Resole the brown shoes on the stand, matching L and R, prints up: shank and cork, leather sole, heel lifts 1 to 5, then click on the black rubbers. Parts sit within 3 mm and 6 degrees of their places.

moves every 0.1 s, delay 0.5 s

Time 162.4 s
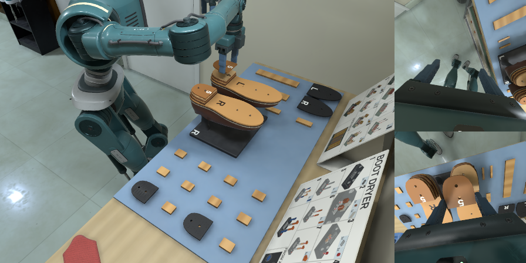C545 R527643473499600499558501581067e497581404 L512632548500600501528501404092e474582612

hold
hold
hold
hold
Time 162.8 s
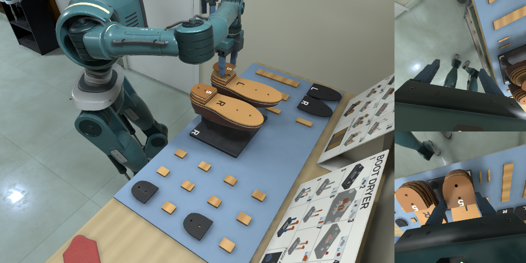C545 R527647475499600500558501581067e499584406 L512632548500600501528501404092e474582612

hold
R500504499
R500509499
R500510500
R500508501
R500505500
R500503500
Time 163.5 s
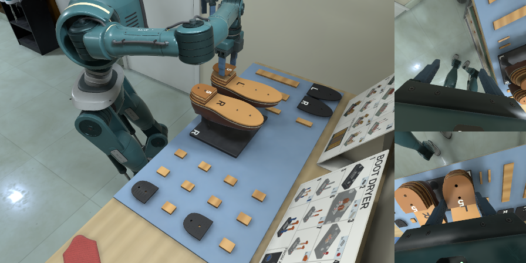C545 R527648475500600500558500581067e499584406 L512632548500600501528500404092e474582612

hold
hold
hold
hold
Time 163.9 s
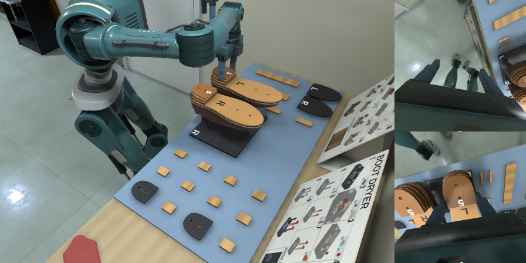C545 R527652475499600500558500581067e499586406 L512632548500600501528500404092e474582612

hold
R500500500500500500510
R500500500500500500508
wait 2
R500495499
R501486498
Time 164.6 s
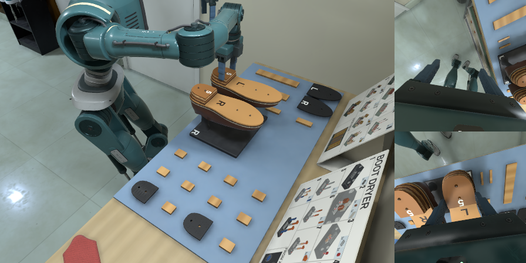C545 R527652475500600500558500581069e499586406 L512632548500600501528500404092e474582612

R502480490
R505479477
R508484464
R508492455
